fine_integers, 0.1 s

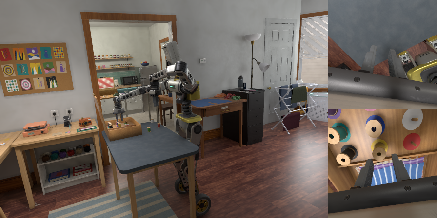R 561 -327 921, 0 0 -100, -99 -10 0, 38. L 326 145 1121, 0 0 -100, -68 -73 0, 26. Base. Camera 817 1611 1416, -35 -91 -21, -93 37 -7
56134,-32711,92111,-23335,21013,20,3835,32597,14477,112122,29233,-11425,70,2556,0,0,0

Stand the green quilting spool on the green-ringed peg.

55139,-32175,92566,-23288,21062,15,4591,32588,14477,112127,29233,-11425,72,2556,11,0,-1
